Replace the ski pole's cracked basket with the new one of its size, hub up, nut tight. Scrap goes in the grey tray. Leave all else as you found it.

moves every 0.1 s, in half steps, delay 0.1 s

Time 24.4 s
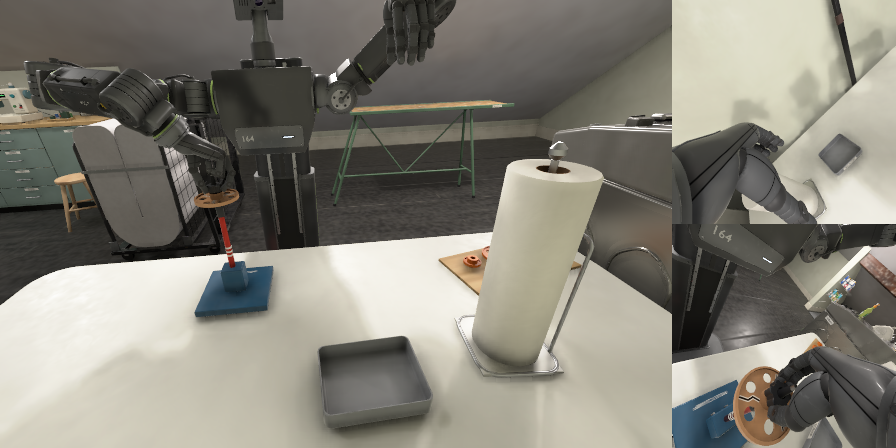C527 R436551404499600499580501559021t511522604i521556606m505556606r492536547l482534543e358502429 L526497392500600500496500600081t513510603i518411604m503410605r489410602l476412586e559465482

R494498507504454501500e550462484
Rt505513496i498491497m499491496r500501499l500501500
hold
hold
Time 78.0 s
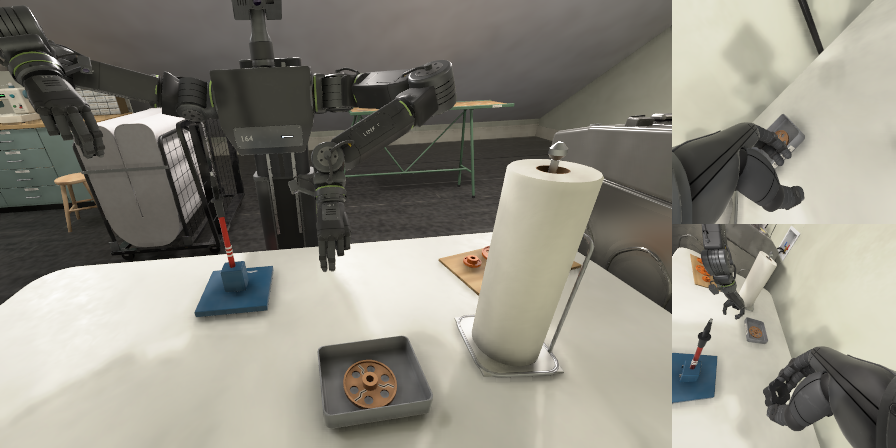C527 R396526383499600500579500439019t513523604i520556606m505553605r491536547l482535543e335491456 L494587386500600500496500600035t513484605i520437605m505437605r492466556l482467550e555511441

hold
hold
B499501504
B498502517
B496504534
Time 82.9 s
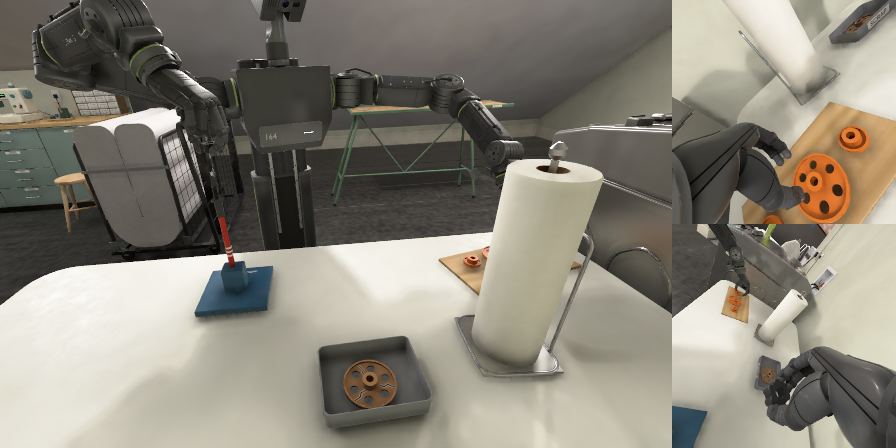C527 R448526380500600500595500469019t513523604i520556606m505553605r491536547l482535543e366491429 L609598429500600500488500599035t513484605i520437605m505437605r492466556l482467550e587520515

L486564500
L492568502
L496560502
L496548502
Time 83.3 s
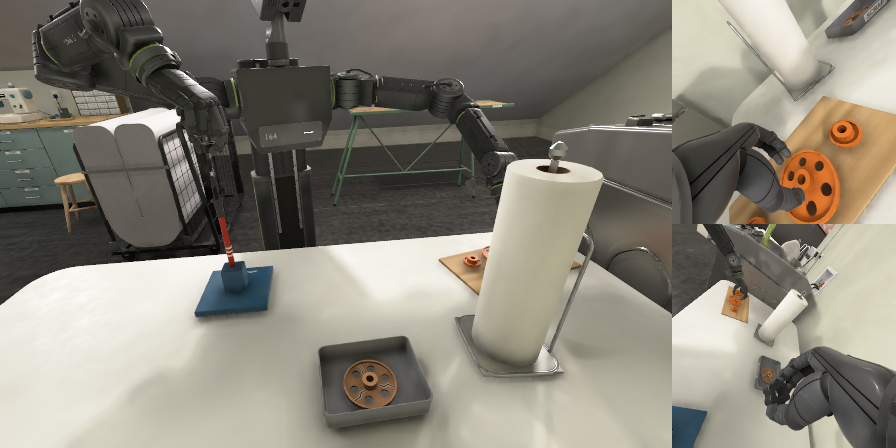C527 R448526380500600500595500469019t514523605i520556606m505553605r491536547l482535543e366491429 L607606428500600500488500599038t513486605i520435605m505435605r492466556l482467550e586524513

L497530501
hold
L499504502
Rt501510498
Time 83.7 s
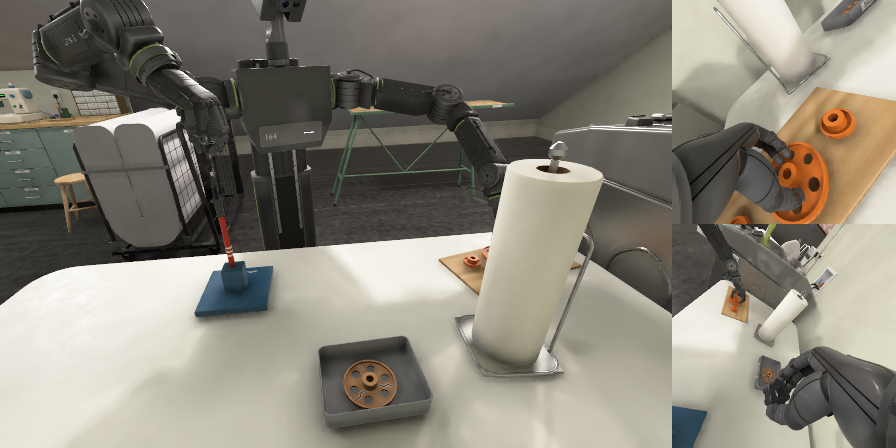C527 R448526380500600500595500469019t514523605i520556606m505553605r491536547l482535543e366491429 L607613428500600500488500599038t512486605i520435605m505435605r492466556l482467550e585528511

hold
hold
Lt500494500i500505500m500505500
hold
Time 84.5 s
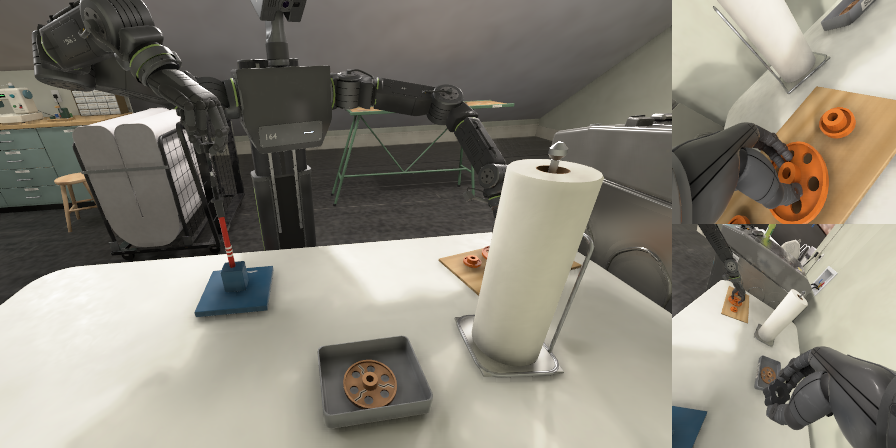C527 R448526380500600500595500469019t513523605i520556606m505553605r491536547l482535543e366491429 L607613429500600500488500599026t513480605i520441605m505441606r492466556l482467550e585528511

Lt500500499i500505500m500501500
Li500506500
Lt500497499i500501499m500503499
Lt501490498i499502499m500505498r500500499l501500499
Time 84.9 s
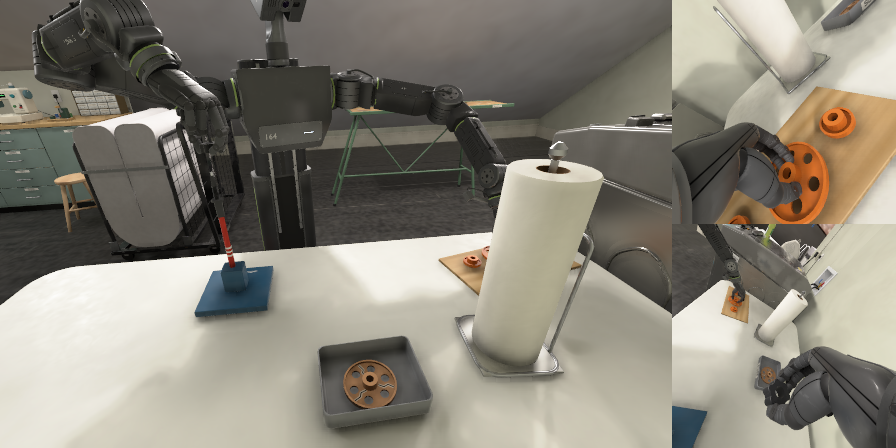C527 R448526380500600500595500469019t513523605i520556606m505553605r491536547l482535543e366491429 L607613429500600500488500599022t513480604i520446606m505444606r492466556l482467550e585528511

Lt501488498i499502499m500506498r500500497l501500498
Lt501488498i499504499
L499486502i499505499l500500498e501484496
L499466502m500506498r500500498l500500498e504476501
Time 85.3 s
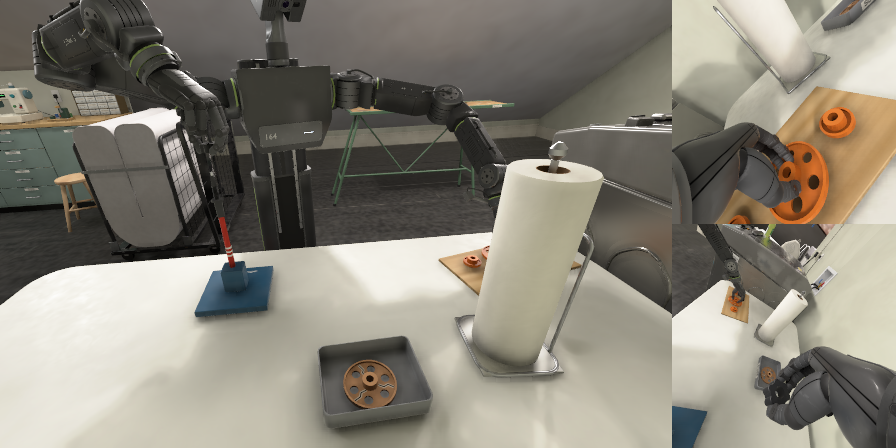C527 R448526380499600500595500469019t513523605i520556606m505553605r491536547l482535543e366491429 L607613429500600500488500599019t513477604i520445605m505445605r492466553l482467548e585528511

L493444500i499506498r500500498
L481428499r500500498l500500498
L462414496
L441404494t501488497r500500498l500499498
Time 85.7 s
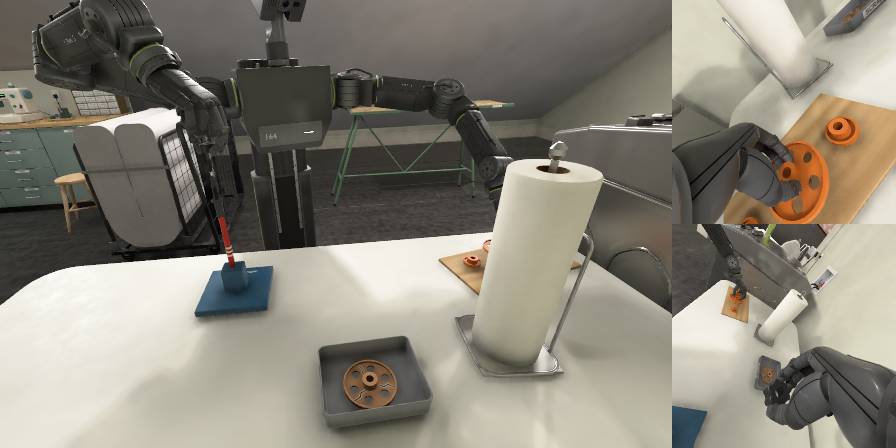C527 R448526380499600500595500469019t513523605i520556606m505553605r491536547l482535543e366491429 L607606428500600500488501599019t513478605i520446605m505446605r492466551l482467546e586523512

L422396493t501487496m500507497r500500498e506458533
L411390493t501485496i499506498r500500498l500499498e504466534
L405388491i499507498m500508497r500499498
L401388489l500499499
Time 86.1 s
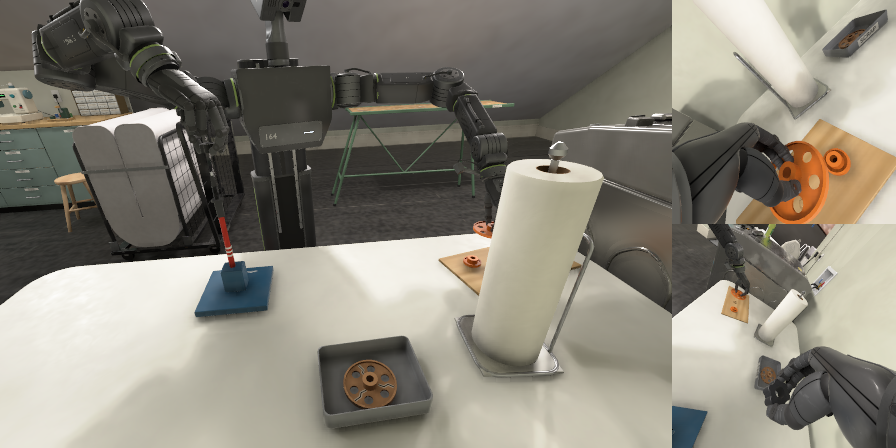C527 R448526380499600500595500469019t513523605i520556606m505553605r491536547l482535543e366491429 L596590427500600500488500599019t513477604i520446605m505446605r492466549l482466544e587515518

Rt500510497 L399388489
L397388488502500501500r499499499
L399388489
L399388489
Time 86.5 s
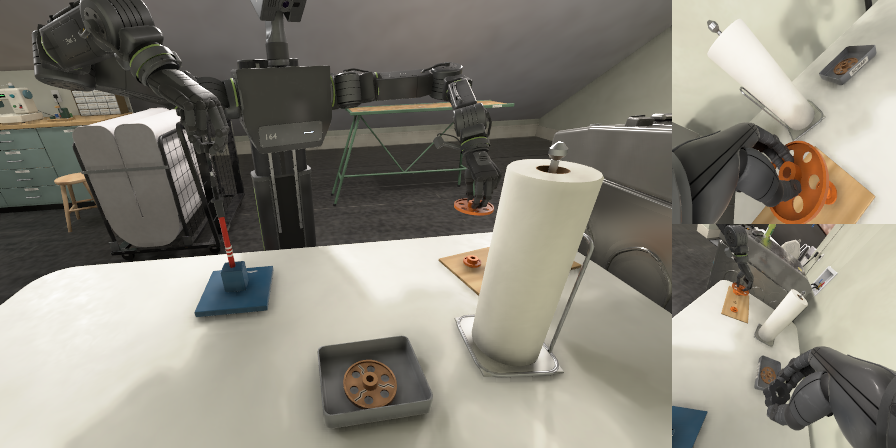C527 R448526380499600500595500469019t512523604i520556606m505553605r491536547l482535543e366491428 L580573425501600499488501599019t513477604i520446605m505446605r492465548l482465543e587511521

L399388489e493454471
L399390489
L403394490
Rt502509498 L409402492
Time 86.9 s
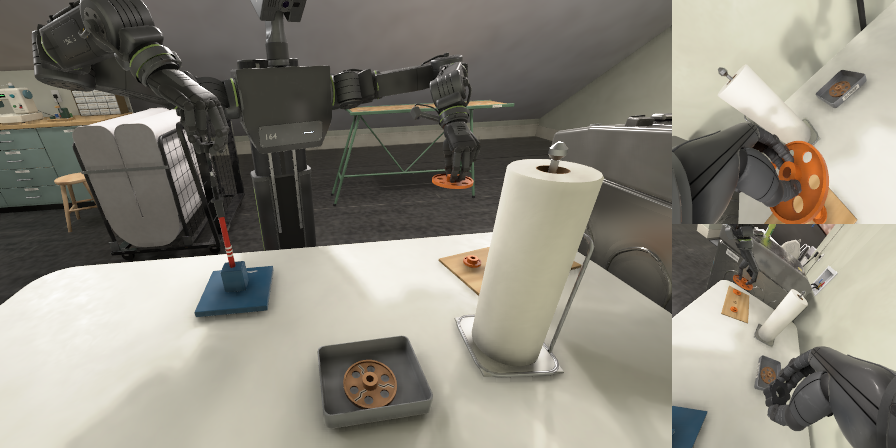C527 R448526380499600500595500469019t512523604i520556606m505553605r491536547l482535543e366491428 L564555423500600500487500599019t513477604i520446605m505446605r491465547l482465543e586505518

L420414494
L431426495
L449444497
L470464499
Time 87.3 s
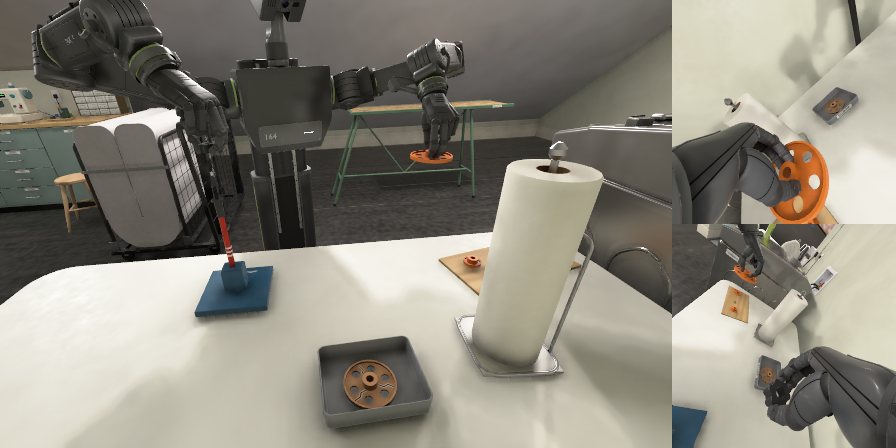C527 R448526380500600500595500469019t512523604i520556606m505553605r491536547l482535543e366491428 L551540421500600500488500599019t513477604i520446605m505446605r491465547l482465543e584498511

hold
hold
hold
hold
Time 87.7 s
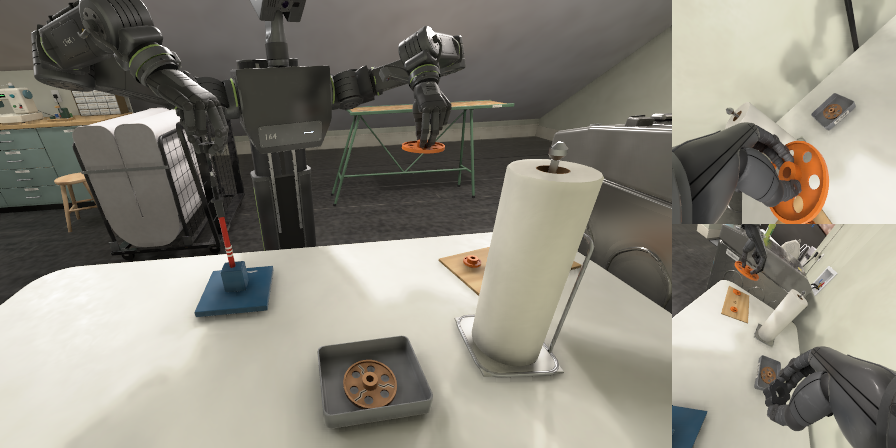C527 R448526380500600500595500469019t512523604i520556606m505553605r491536547l482535543e366491428 L547536421500600500488500599019t513477604i520446605m505446605r491465547l482465543e583495509

hold
hold
L501500503
hold
Rt503510498
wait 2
B501499496
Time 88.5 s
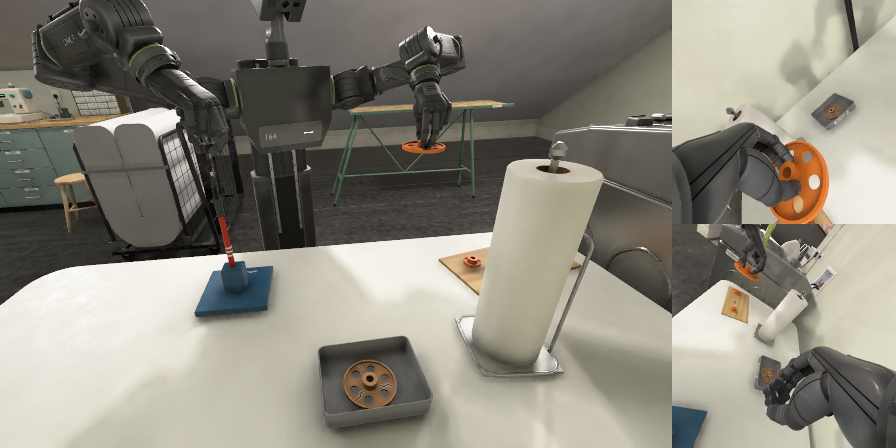C527 R448526380500600500595500469019t513523605i520556606m505553605r491536547l482535543e366491429 L547536421500600500488500599019t513477604i520446605m505446605r491465547l482465543e583495509

B503498483
B506495466
B509493450
B511491440
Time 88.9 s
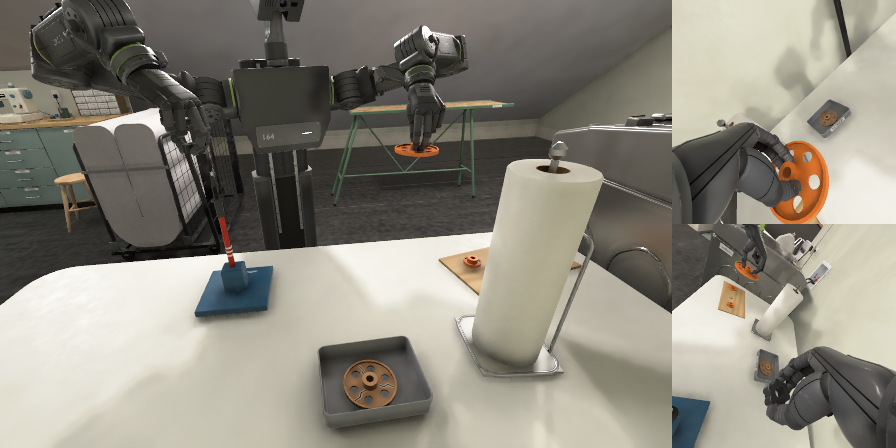C527 R438525379499600499593501462019t513523605i520556606m505553605r491536547l482535543e361491432 L540536413500600500495500600019t513477604i520446605m505446605r491465547l482465543e582495501

B512490435
B512491437
B510492445
B508494459
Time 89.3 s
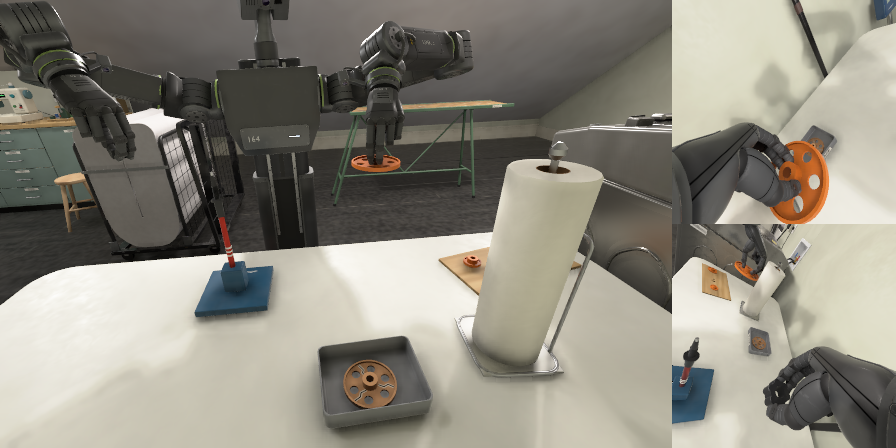C527 R409526378500600500584500445019t513523605i520556606m505553605r491536547l482535543e344491445 L515536392500600500513500599019t513477604i520446605m505446605r491465547l482465543e574495472

B505497476
hold
hold
hold
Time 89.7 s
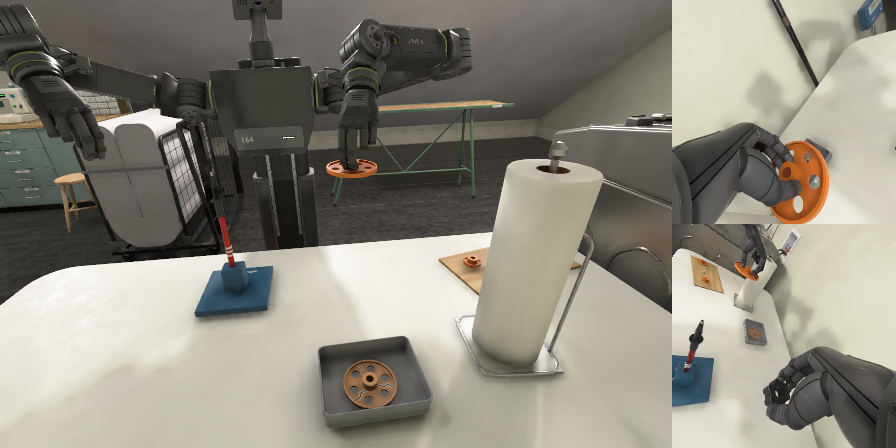C527 R400526379500600500580500440019t513523605i520556606m505553605r491536547l482535543e337491451 L507536387500600500519500598019t513477604i520446605m505446605r491465547l482465543e569495460

hold
hold
Rt501510498 L474490503500508500500
L450480507500518500500
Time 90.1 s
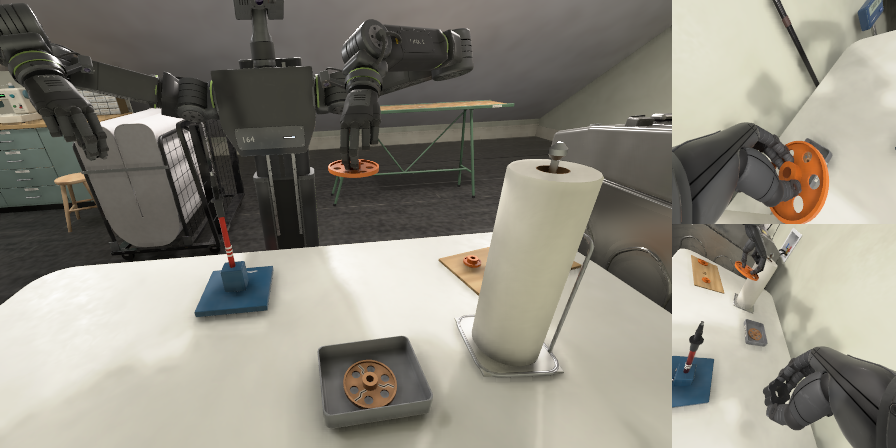C527 R400526379499600500580500441019t513523605i520556606m505553605r491536547l482535543e337491451 L507536387500600500519500598019t513477604i520446605m505446605r491465547l482465543e569495460

L418478510500530500500
L394482514500538500500
L375488514500542500500e446474441
L363492515499546502500e436474434
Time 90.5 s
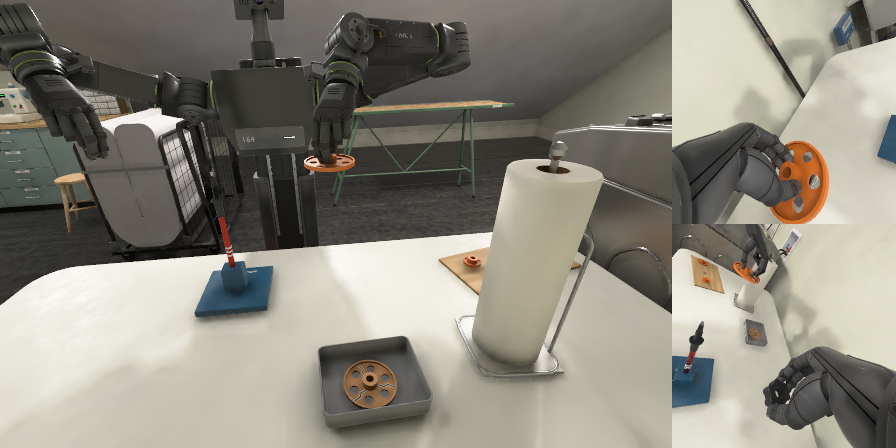C527 R400526379499600500580500441019t513523605i520556606m505553605r491536547l482535543e337491451 L494533388501600500535500594019t513477604i520446605m505446605r491465547l482465543e565493455

L358494516499546502500e428476432
L356496517499548502500e420484429
L356496517499548502500e414490430
L358498516499548502500e411494433
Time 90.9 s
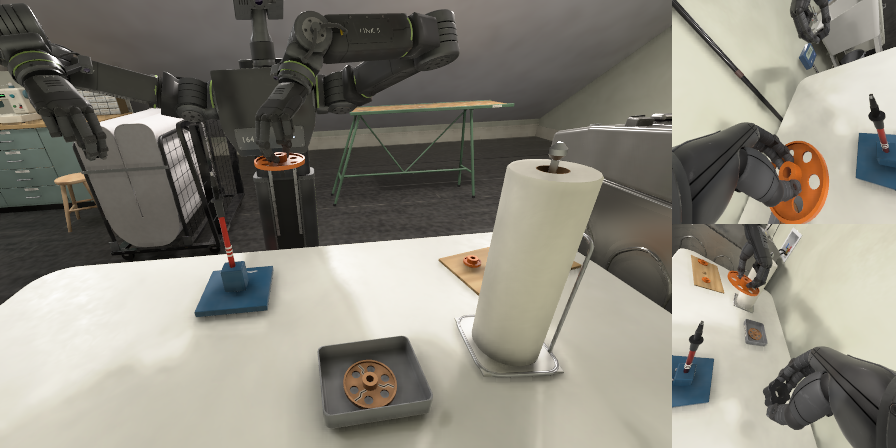C527 R400526379499600500580500441019t513523605i520556606m505553605r491536547l482535543e337491451 L472532390501600500558499582019t513477604i520446605m505446605r491465547l482465543e555489444

L367498514499544502500
L379500516499540502500
L394500514499536502500
L411498512499530502500
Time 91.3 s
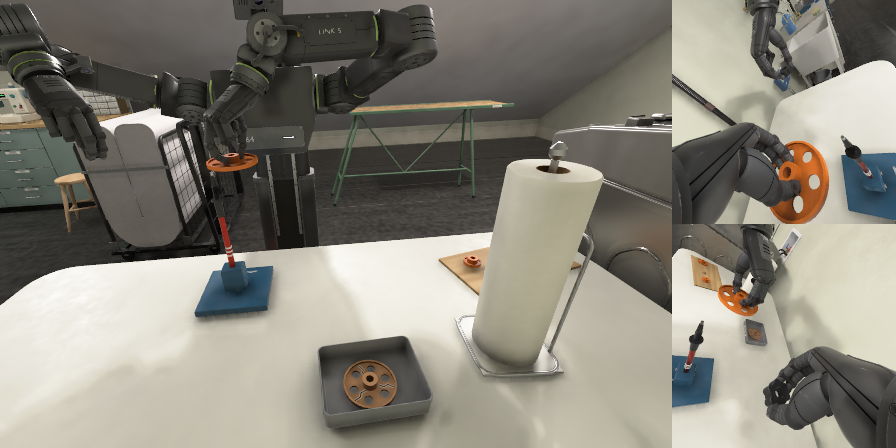C527 R400526379499600500580500441019t513523605i520556606m505553605r491536547l482535543e337491451 L450532392501600500576499565019t513477604i520446605m505446605r491465547l482465543e540488434

L435498509499522502500
L459498507499514502500
L480500505499508502500
L491498504
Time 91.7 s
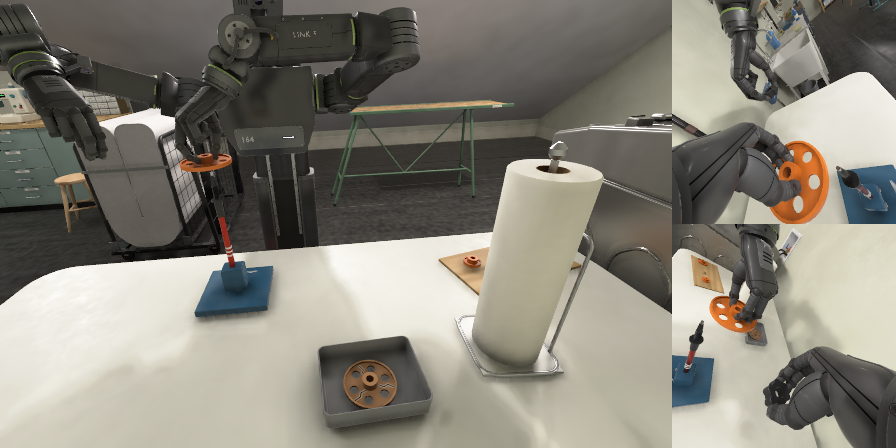C527 R400526379500600500580500441019t513523605i520556606m505553605r491536547l482535543e337491451 L440532393501600501583499556019t513477604i520446605m505446605r491465547l482465543e531489429

hold
hold
hold
hold
hold
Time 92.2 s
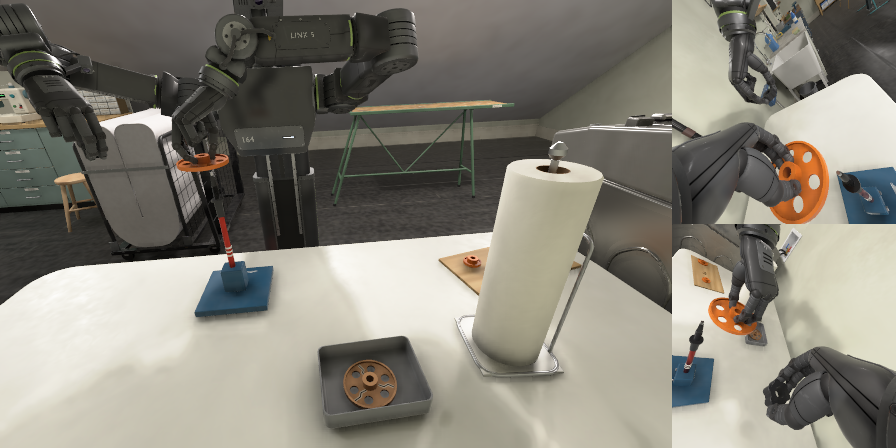C527 R400526379500600500580500441019t513523605i520556606m505553605r491536547l482535543e337491451 L439532393500600500584500555019t513477604i520446605m505446605r491465547l482465543e530490428

hold
L503498503
L505498504
hold
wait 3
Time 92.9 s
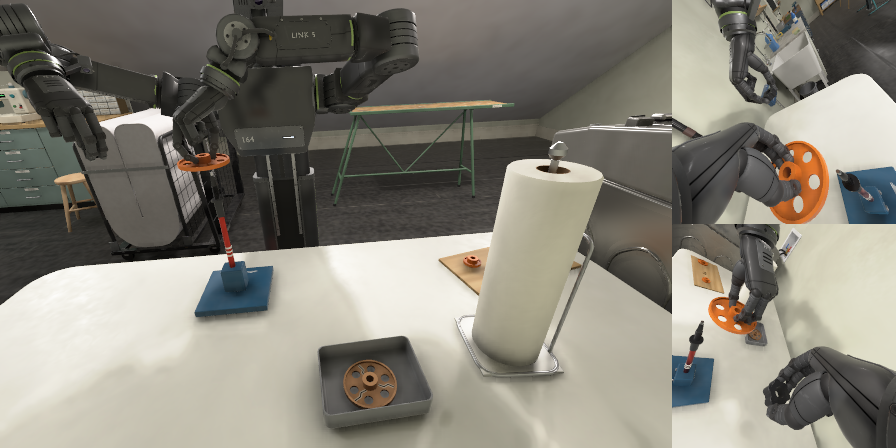C527 R400526379500600500580500441019t513523605i520556606m505553605r491536547l482535543e337491451 L439532393500600500584500555019t513477604i520446605m505446605r491465547l482465543e530490428

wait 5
L495504524e499490504
L489508545498500499500
L484516562
L486526565
L490534549
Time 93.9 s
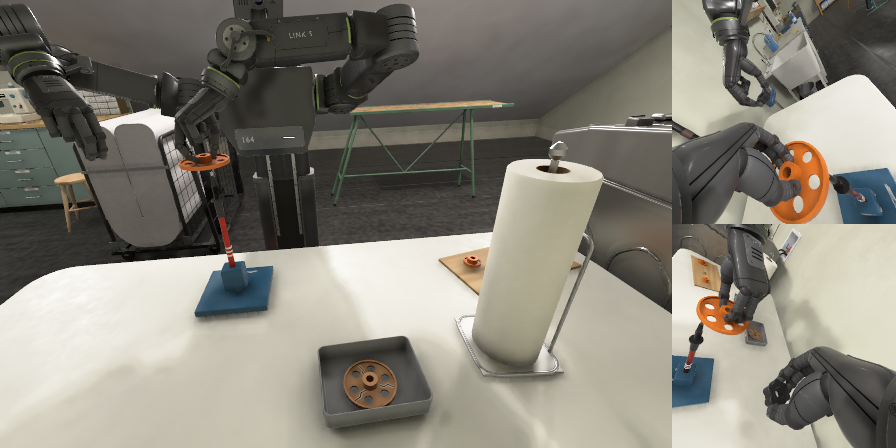C527 R400526379500600500580500441019t513523605i520556606m505553605r491536547l482535543e337491451 L437534398500600500584500555019t513477604i520446605m505446605r491465547l482465543e530487429

L496540530
L498544514
L500546506t500485496i499506499r500499499
L501546504
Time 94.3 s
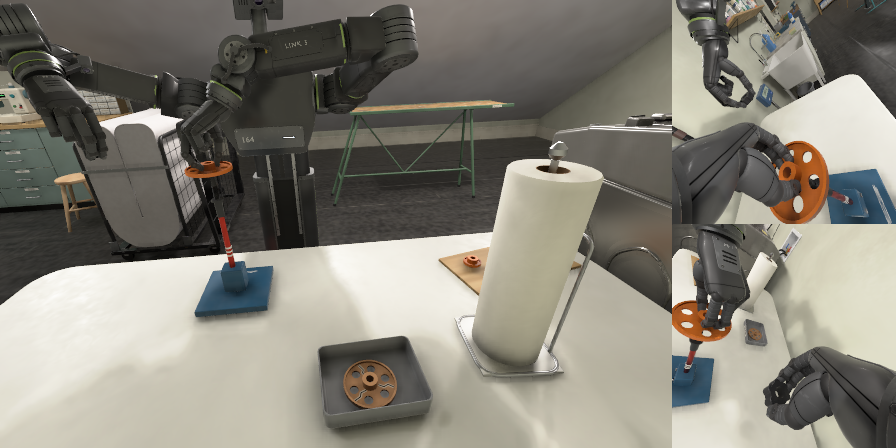C527 R400526379500600500580500441019t513523605i520556606m505553605r491536547l482535543e337491451 L436540404500600499584500555019t513477604i520446605m505446605r491465547l482465543e530489429

L503546505
L503546503e498518493
L503546503
L501548502
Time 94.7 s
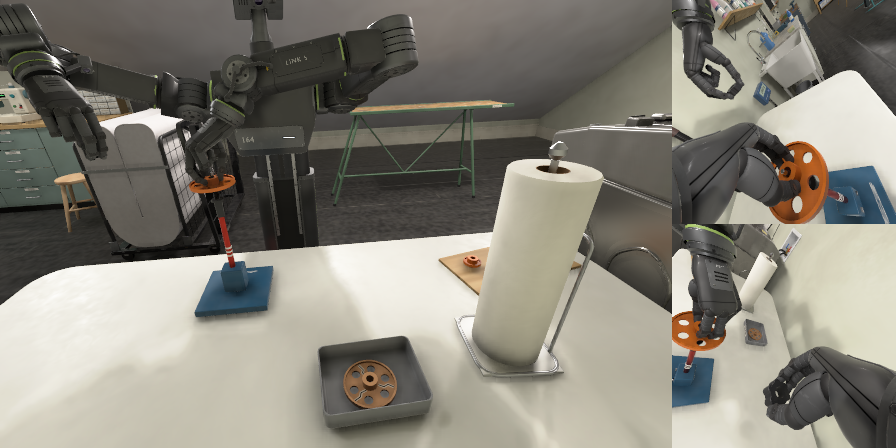C527 R400526379500600500580500441019t513523605i520556606m505553605r491536547l482535543e337491451 L436547404500600500584500555018t512477604i520446605m505446605r491464547l482465543e529492427

L502560501t502485496i499507498
hold
L502516501
hold
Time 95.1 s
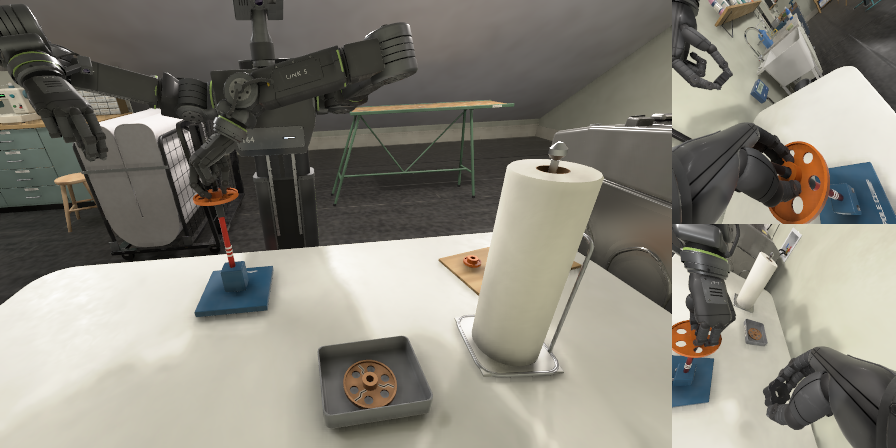C527 R400526379500600500580500441019t513523605i520556606m505553605r491536547l482535543e338491451 L436554404501600500584499555019t513478605i520447605m505447605r491464547l482465543e529495426

hold
hold
hold
Lt500492498i499503499m500503499
L501498502t499500500i500501500m500501500
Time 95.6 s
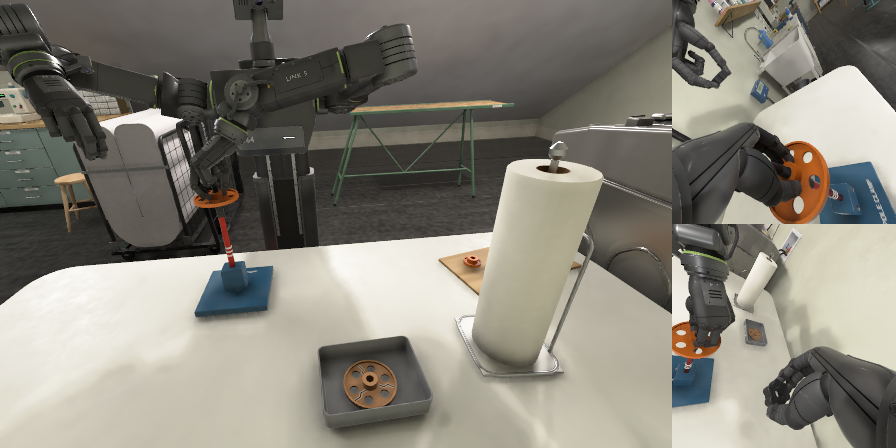C527 R400526379500600500580500441019t513523605i520556606m505553605r491536547l482535543e337491451 L436555404500600500584500555019t513478605i520447605m505447605r491464547l482465543e529495426

L501496502t500501500i500499500m500499500
L501492502t500502500i500498500m500498500
L501476502t500502500i500497500m500498500
L501456502t500502500i500497500m500497500
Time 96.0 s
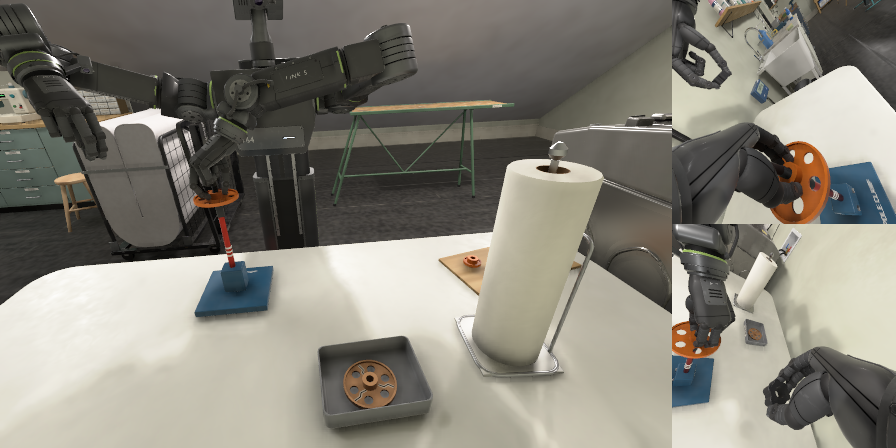C527 R400526379500600500580500441019t513523605i520556606m505553605r491536547l482535543e337491451 L436554404500600500584500555023t513480605i520445606m505445605r491464547l482465543e529495426

L501440502t500507500i500491500m500491500r500501503l500502502
L504432501t500505500l500501502
L513430499r500502506l501502505e512468516
R507500506500496500500 L526434497r500501503l501501503e524472519
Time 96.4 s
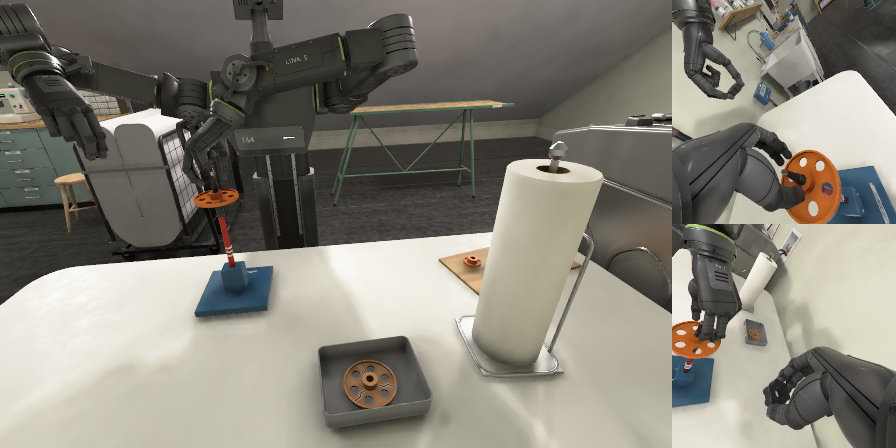C527 R400526379500600500580500441019t513523605i520556606m505553605r491536547l482535543e337491451 L436545404500600500584500555036t513486605i520437606m505437605r491465549l481466545e529492427

R527504520500476500500 L557448489l500500502e551486527
R552512536500452500500 L591466480r500500502l500500501e576504534
R573518550500432500500 L622484472l500501502e598524542
R587520558500420500500 L640498467502500501500l501501502e608536552
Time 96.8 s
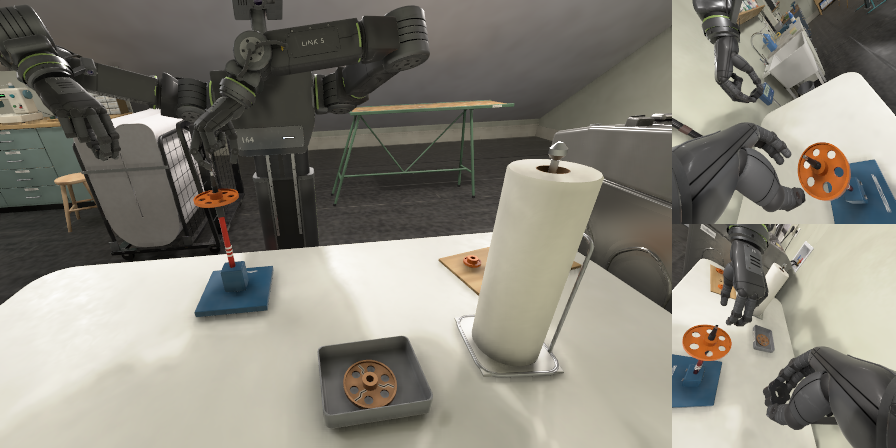C527 R404527382500600500589500454019t513523605i520556606m505553605r491536547l482535543e338492450 L445537402500600499584500555038t513486605i520436606m505436605r491466553l482467548e536488432

R592522564500414500500t502512497i498489497 L649506465r500500502e606540559
R592522566502412499500t502514496m500498499 L654510465l500500501
R592524566502410499500i498488496 L652512464
R592524566502412499500 L647510465r500500501
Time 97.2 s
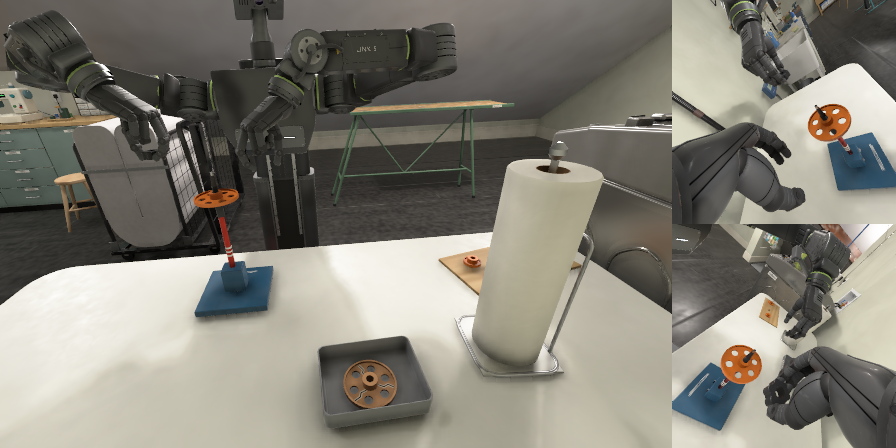C527 R419531392499600500600501499019t513523605i521556606m505553605r491536547l482535543e343492443 L469538396499600500584501555038t513486605i520436606m505436605r491466555l482468550e554494441

R588522563501416498500e562506436 L638512469
R579520558501424498500i498489497e564502441 L622510472
R558514544501442498500e552500457 L604508478
R537510529501462498500 L584504482
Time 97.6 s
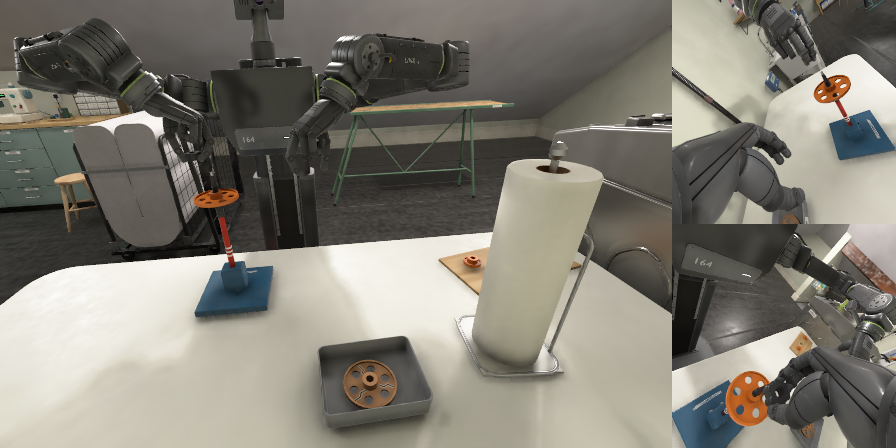C527 R433534401500600499590501543018t513523605i521556606m505552605r491536547l482535543e352493433 L491540390499600500584501555038t513486605i520436606m505436605r491466555l482468550e565501451

R518504516501478498500i497488496 L555504489
Rt502509498i498490497m500500501
L508500500
R499500504i498491497
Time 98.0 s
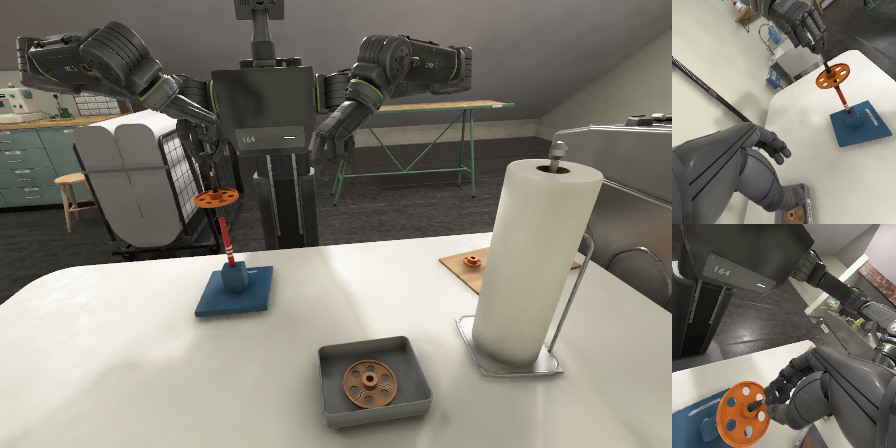C527 R436535404500600500584500554019t513523605i520556606m505553605r491536547l482535543e356493430 L500540388500600500584500555038t513486605i520436606m505436605r491466556l482468550e569504455

Rm500500499
hold
hold
hold
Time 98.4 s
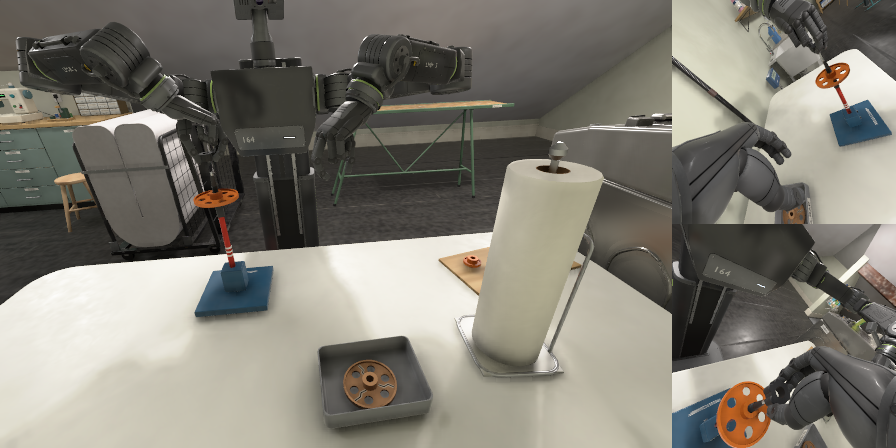C527 R436535404500600500584500555019t513523605i520556605m505553605r491536547l482535543e357493430 L500540388500600500584500555038t513486605i520436606m505436605r491466556l482468550e569504455

hold
L498498501
L496498501
hold
L496498501
hold
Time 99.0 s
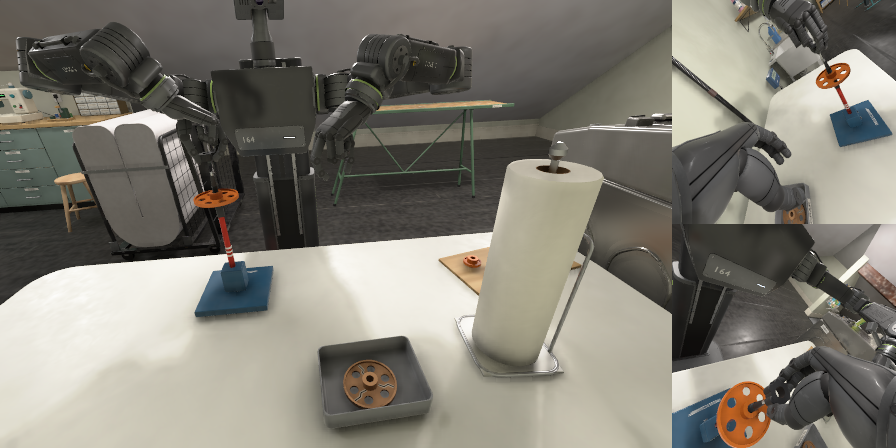C527 R436535404500600500584500555019t513523605i520556605m505553605r491536547l482535543e356493430 L499540388500600500584500555038t513486605i520436606m505436605r491466556l482468550e569504455

hold
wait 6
R499516502499500502500t500509497i499490497
R502532501
R502544501
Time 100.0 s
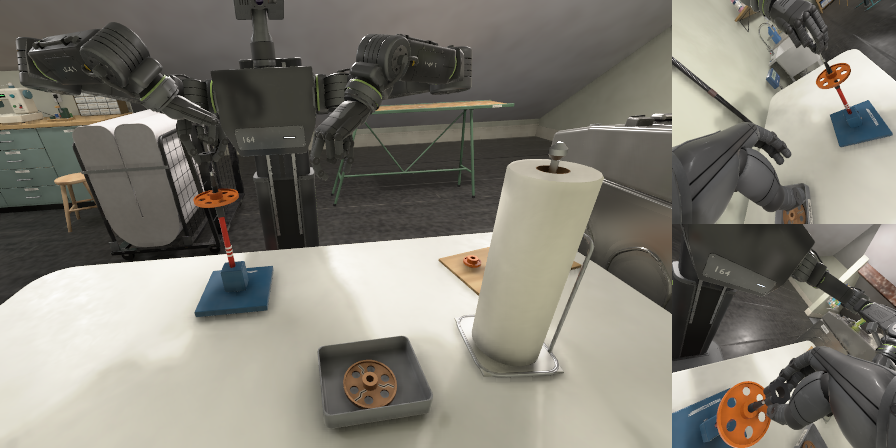C527 R436536404500600500584500555019t513523605i520556605m505553605r491536547l482535543e357493430 L499540388500600500584500555038t513486605i520436606m505436605r491466556l482468550e568504455

R500546500
R499546502
R499544502t503509498e502516494
R499544502e502514494
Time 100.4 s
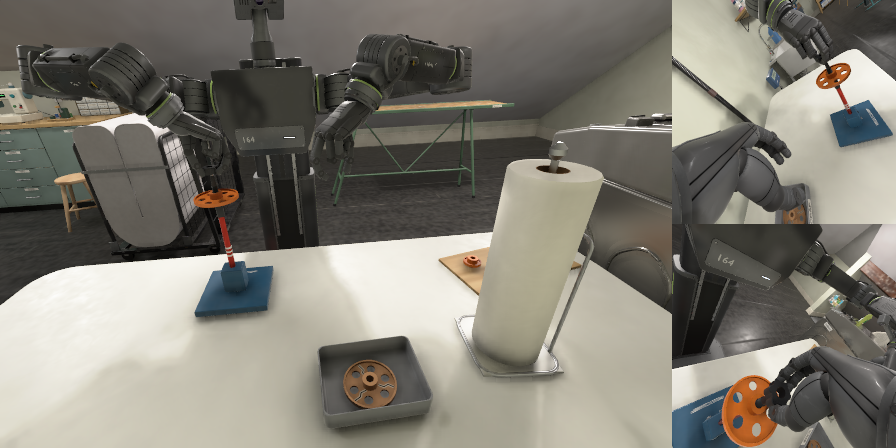C527 R437543404500600500584500555019t511523604i521556605m505553605r491536547l482535543e357497428 L499540388500600500584500555038t513486605i520436606m505436605r491466556l482468550e568504455

R499538502500502500500
R499526502500512500500
R498514501500526500500
R498504501500546500500
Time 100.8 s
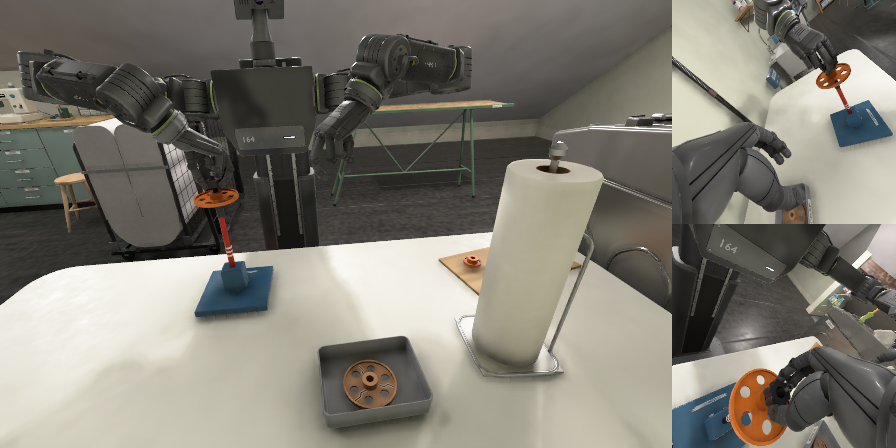C527 R437550403499600500585500553019t512523604i521556605m505553605r491536547l482535543e356499428 L499540388500600500584500555038t513486605i520436606m505436605r491466556l482468550e568504455

R495500503500570500500e463482535
R493500502500602500500
R491498502498628499500t503511498i498489497m501498500e462432562
R493498504499634498500t504512497m500497499
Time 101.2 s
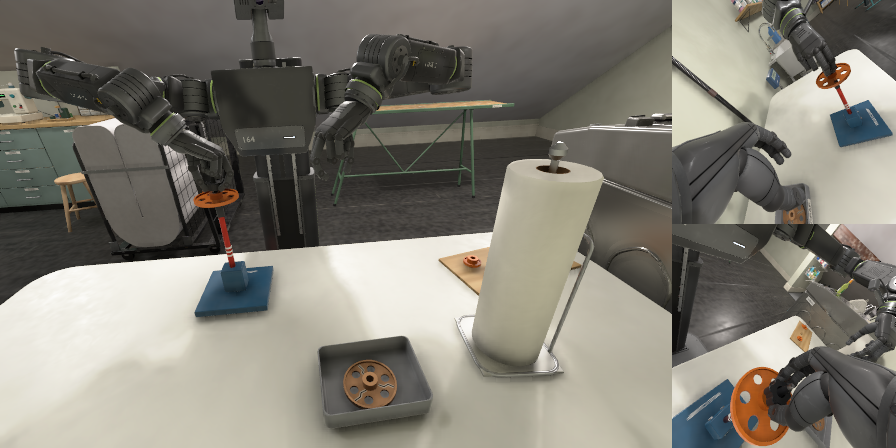C527 R436551403498600500598502521019t512524604i521556605m505554605r491536547l482535543e351496433 L499540388500600500584500555038t513486605i520436606m505436605r491466556l482468550e568504455

R492498506499628496500t503512497i497488497m500496499
R494498507499624496500e509442526
R493498509501626498500t503513496i497487496e513486498
R496498507499634498500t503512497e529500473
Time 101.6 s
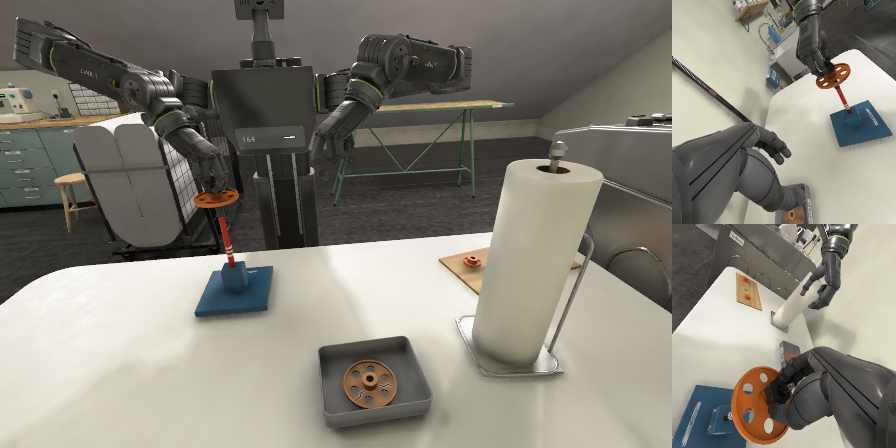C527 R435551404498600501587502451018t512525604i520557606m505554605r491536547l482535543e349483441 L499540388500600500584500555038t513486605i520436606m505436605r491466556l482468550e568504455

R496498507496646499500e565482454
R498498508494654498500e610444450
R500498508496658501500e662398465
R500498508495660503500e705366496
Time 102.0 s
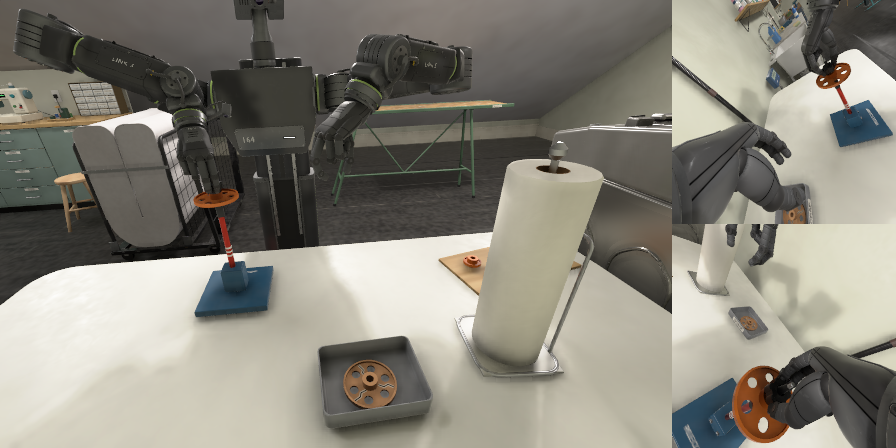C527 R435551405500600503527503404018t513525604i520558606m505554605r491536547l482535543e357480436 L499540388500600500584500555038t513486605i520436606m505436605r491466556l482468550e568504455

R500498508497662503500e716376516
R500498508496662505500e702414522
R500498506496662505500e682448525
R500498506497656503500e655476519
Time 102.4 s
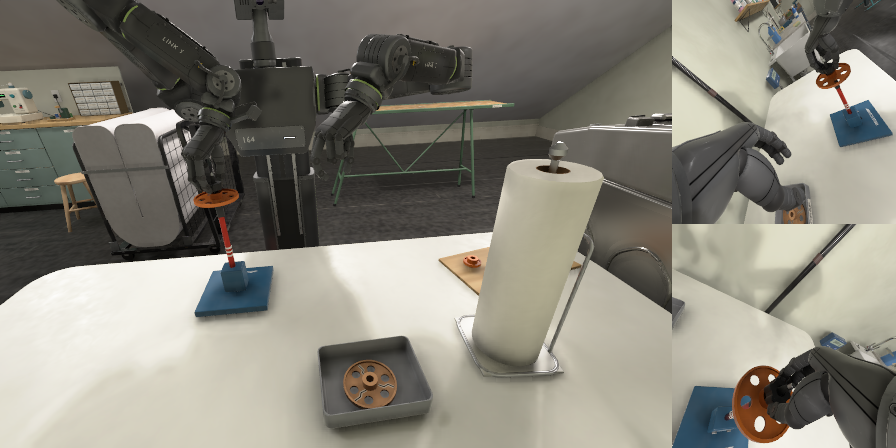C527 R435551405502600502443503418018t513524604i520557605m505553605r491536547l482535543e388462436 L500540388500600500584500555038t513486605i520436606m505436605r491466556l482468550e568504455

R501498504497630503500e612494509
R501498504498598501500 L495498503
R499498504500558500500t501514496i498487496m501499500
R499498504500530500500
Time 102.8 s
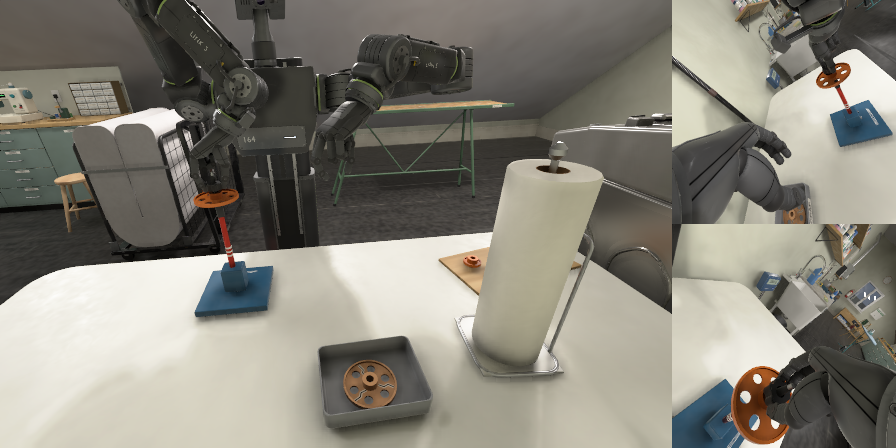C527 R436551405501600500402501481018t513523605i520556605m505552605r491536547l482535543e408459438 L500540388500600500584500555038t513486605i520436606m505436605r491466556l482468550e568504455

hold
hold
hold
hold
